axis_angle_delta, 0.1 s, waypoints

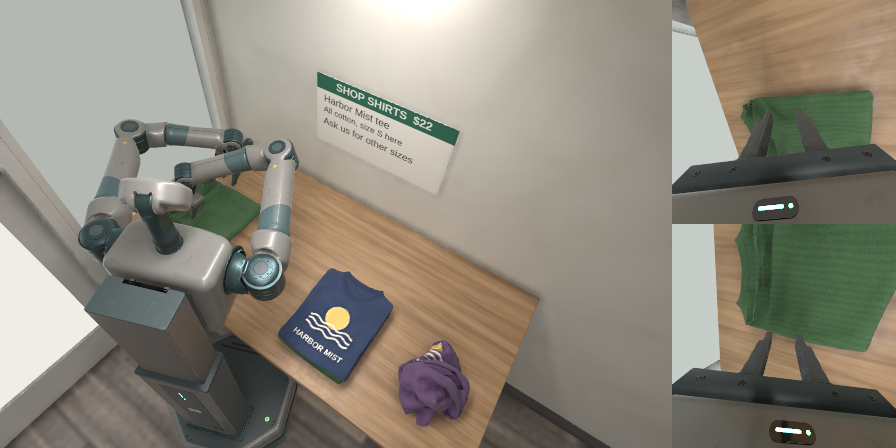R 429 235 113, 11 29 -95, -35 -89 -31, 43. L 642 149 115, 12 28 -95, -36 -88 -30, 43. Base. Camera -435 -523 1319, 62 11 -78, 23 -97 4

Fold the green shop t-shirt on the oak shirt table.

right position: -2.2 -5.6 0.2; rotation: -0.98 0.19 -0.01 1.7
left position: -2.2 -5.6 0.2; rotation: -0.85 0.52 0.02 1.4
base: 0.0 -0.1 0.0
